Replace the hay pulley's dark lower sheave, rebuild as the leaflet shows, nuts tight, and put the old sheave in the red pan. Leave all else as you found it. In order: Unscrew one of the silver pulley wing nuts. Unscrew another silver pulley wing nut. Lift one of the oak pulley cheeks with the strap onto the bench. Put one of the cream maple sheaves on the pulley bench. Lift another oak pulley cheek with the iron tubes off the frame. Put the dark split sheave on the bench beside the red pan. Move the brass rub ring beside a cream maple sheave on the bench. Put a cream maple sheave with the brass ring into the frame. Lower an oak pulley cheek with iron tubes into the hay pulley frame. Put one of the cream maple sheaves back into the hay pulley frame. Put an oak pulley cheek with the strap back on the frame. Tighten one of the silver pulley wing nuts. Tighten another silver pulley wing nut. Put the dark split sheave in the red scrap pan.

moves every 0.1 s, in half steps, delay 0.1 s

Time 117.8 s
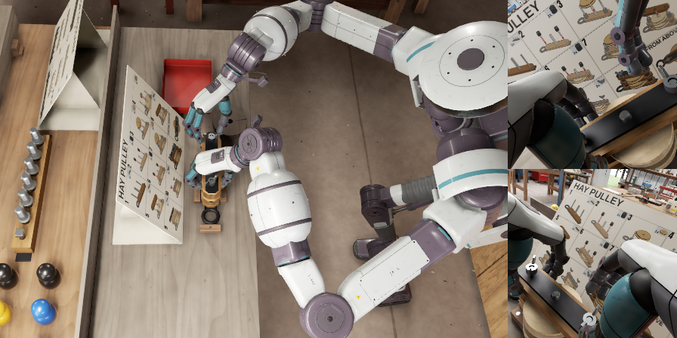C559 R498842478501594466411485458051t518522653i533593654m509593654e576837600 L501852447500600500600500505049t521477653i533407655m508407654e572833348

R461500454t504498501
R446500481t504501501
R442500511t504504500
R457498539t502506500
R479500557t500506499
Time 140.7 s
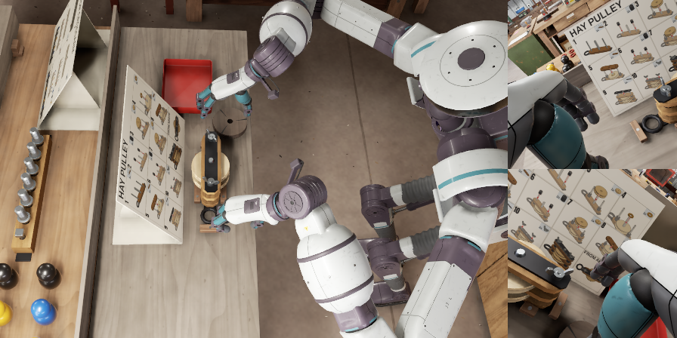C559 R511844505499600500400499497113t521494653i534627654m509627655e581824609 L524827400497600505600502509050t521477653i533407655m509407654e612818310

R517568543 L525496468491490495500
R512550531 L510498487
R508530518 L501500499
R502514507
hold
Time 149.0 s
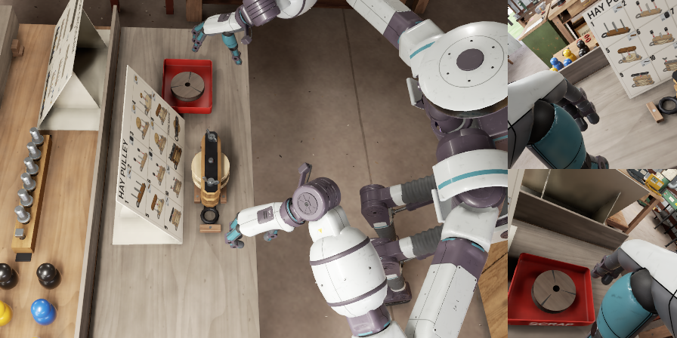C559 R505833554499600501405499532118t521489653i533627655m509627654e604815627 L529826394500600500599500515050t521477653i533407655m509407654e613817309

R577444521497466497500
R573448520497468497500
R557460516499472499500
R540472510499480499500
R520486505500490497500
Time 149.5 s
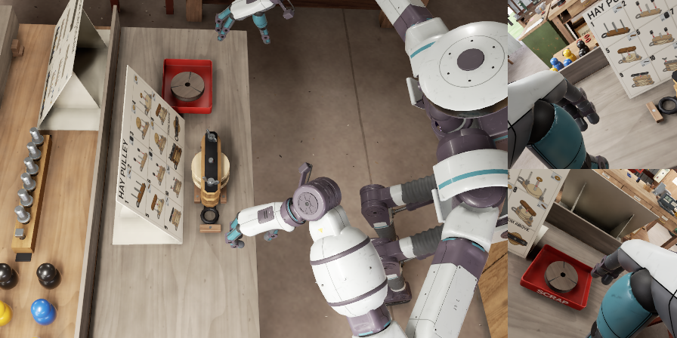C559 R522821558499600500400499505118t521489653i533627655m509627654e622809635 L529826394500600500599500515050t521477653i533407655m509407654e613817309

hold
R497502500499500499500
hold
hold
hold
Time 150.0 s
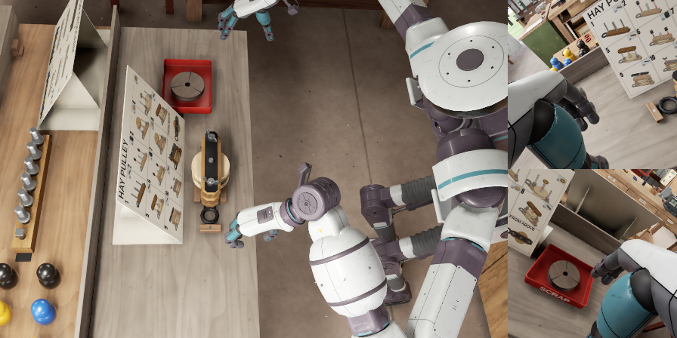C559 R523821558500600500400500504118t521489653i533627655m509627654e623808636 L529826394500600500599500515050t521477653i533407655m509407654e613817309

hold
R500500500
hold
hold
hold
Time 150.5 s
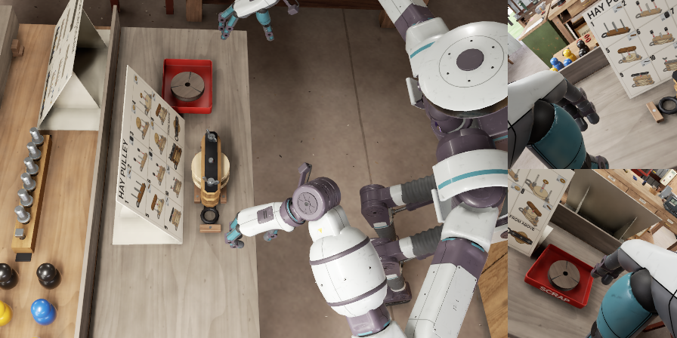C559 R523821558500600500400500504118t521489653i533627655m509627654e623808636 L529826394500600500599500515050t521477653i533407655m509407654e613817309

hold
hold
hold
hold
hold
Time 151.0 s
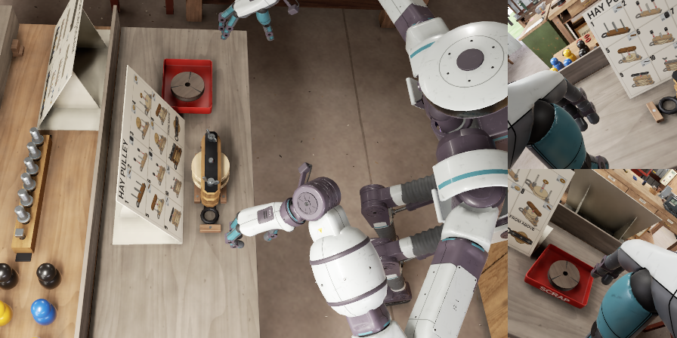C559 R523821558500600500400500504118t521489653i533627655m509627654e623808636 L529826394500600500599500515050t521477653i533407655m509407654e613817309

done
